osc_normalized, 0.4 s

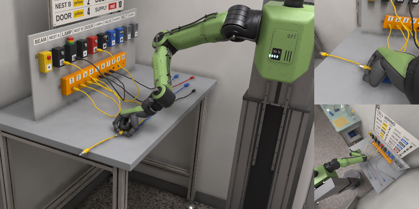R 304 -496 -4, 46 -11 -88, -20 -98 2, 0, tips 18 38 105, 18 62 105, 7 43 65, -10 41 58. Base. Camera 1403 100 676, -85 -35 -40, -41 91 6

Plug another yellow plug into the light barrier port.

[0.009, -0.014, 0.128, -0.074, -0.003, -0.020, 1.00, 0.000, 0.000, 0.000, 0.000, 0.000, 0.000, 0.000, 0.003, -0.006, 0.000, 0.010, -0.011, 0.000, 0.000, 0.000]
